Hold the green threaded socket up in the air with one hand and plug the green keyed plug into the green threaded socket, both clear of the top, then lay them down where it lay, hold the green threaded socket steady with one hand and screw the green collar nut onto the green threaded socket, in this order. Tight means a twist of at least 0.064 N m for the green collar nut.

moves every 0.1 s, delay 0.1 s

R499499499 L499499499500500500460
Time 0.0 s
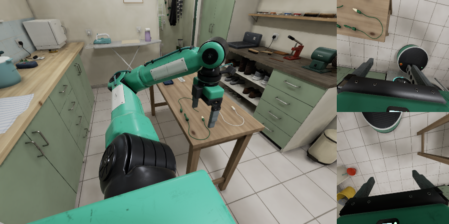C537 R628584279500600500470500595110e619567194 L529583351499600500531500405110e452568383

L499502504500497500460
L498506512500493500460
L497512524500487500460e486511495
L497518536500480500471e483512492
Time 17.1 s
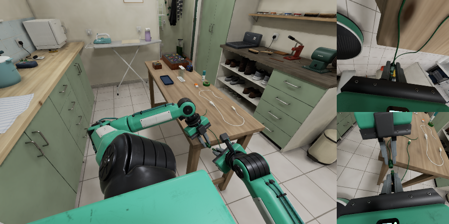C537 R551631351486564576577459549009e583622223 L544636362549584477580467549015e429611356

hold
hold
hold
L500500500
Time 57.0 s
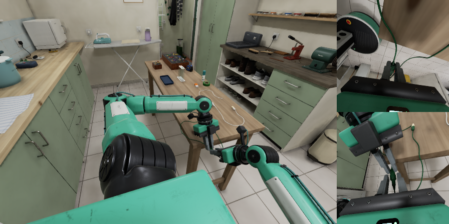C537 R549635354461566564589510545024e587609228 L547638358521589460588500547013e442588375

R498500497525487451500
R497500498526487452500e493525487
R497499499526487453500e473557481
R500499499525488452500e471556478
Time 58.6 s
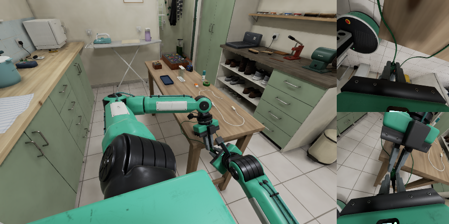C537 R549635354481563575577462551018e582621223 L547638358522589460588500547013e442589375

R501499499475513548500e510472515
R501498499482510534500e508478510
R500498499491506517510e506485506
R499498499496503507506
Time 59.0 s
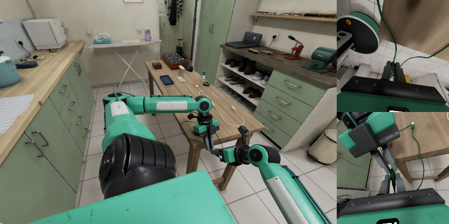C537 R549636354452565559587528540018e585612229 L547638358521589460589500547013e442588375

R499499499499501502500
R499499499509496483500
R499499499520490463500e516487493
R499499498525487453500
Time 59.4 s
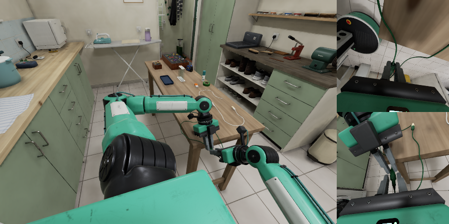C537 R549636354464567566588501547024e589608227 L547638358521589460588500547013e442588375

R499500497525487451500
R497499498525487452500e495523487
R497498499526487453500e475554481
R500500499526488453500e470557478
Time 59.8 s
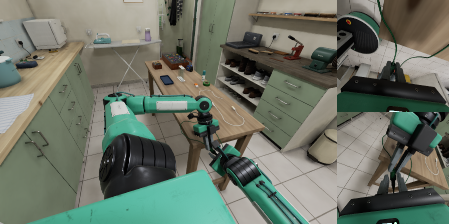C537 R549635354491555583558435549024e591610224 L547638358521589460588500547013e442588375

R500500498525489453500
R499500498519492465500
R499501499510495481489e495510493
R501500499505498491500
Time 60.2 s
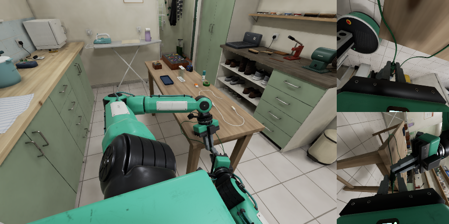C537 R548636354503526596502404526019e582628215 L547638358521589460588500547013e443588375

R501499499
R501498500493504515500e504491508
R502498500481510536500
R502498500475513546494e504480520
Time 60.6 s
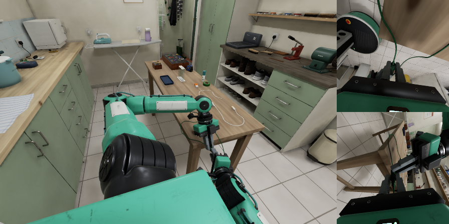C537 R549636354501538593524410536018e583625217 L547638358522589460588500547013e442589375

R502499500474514549500
R502499500474514550500e492491519
R500499499474513550500e497486518
R500499499475513549500e504478517
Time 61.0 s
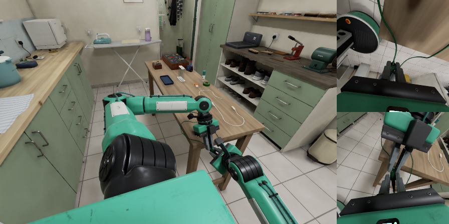C537 R549636354478565573580470551018e582620225 L547638358522589460588500547013e442589375

R500498499475514549500e509473516
R500497499481510536500e508477512
R500497499490505519500e505485507
R499498499495503509500
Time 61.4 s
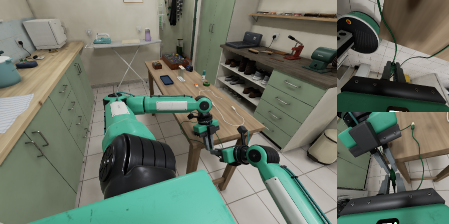C537 R549636354453565560588526540018e585612229 L547638358521589460588500547013e442588375

R499498499498502505500
hold
hold
R499499499499500502490
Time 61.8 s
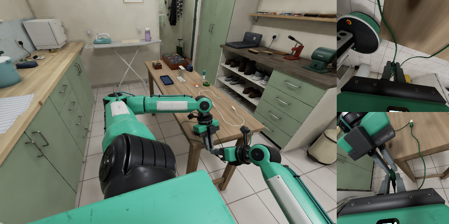C537 R549636354450564559587533537018e586611229 L547638358521589460589500547013e443588375

R499499499498501504500e500497503
R499499499496502507500e502494504
R500499499494503511500e502492505
R500499499493503513500e501491505
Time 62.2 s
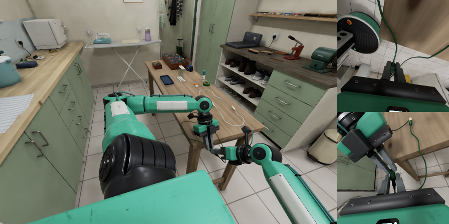C537 R549635355445562556583544533018e586608230 L547638358521589460589500547013e443588375

R499499498493503513500e500492504
R499499498496503508500
hold
hold
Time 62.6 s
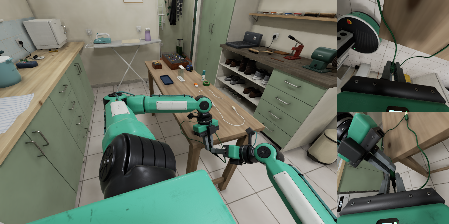C537 R549636354440558555579556527017e587607231 L547638358521589459589501546013e443588375

R499498499500500500510
R499498499500500500507
R500499499501499498500
R500499498508496484500
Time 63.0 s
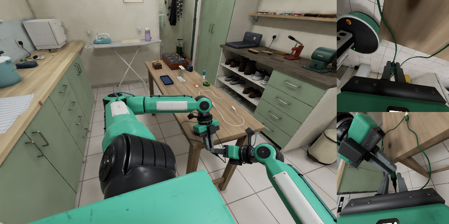C537 R549636354440558555579555527024e587607231 L547638358521589460588500547013e442588375

R499499498516492469500
R499499498520490462500e517481494
R499499498521490461500
R498499498520489461500e508494494
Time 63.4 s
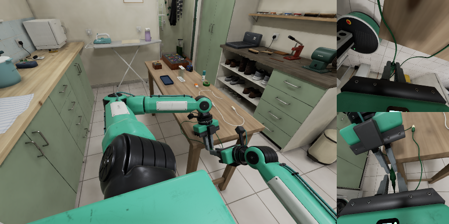C537 R549636354466567566588498547024e594600228 L547638358521589460588500547013e442588375

R497499498519490463500e496518493
R498499499515493473500e490528493
R500498499509496484476e490523495
R500499499504498492500
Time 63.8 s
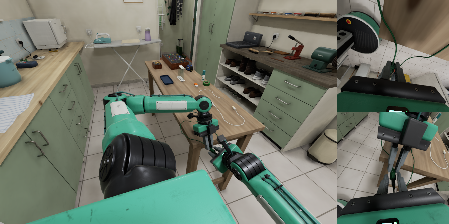C537 R549635354484561577574455551024e593606225 L547638358521589460588500547013e443588375

hold
hold
R500499499499501503500e496505501
R501499499491505518500e486515504
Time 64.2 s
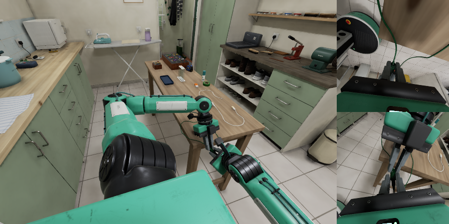C537 R549636354485561578571452551017e591609224 L547638358521589460588500547013e442589375

R501499500482510535500
R501499500478512542500
R500499500478511542500e492495514
R500499499484508531500e502486510
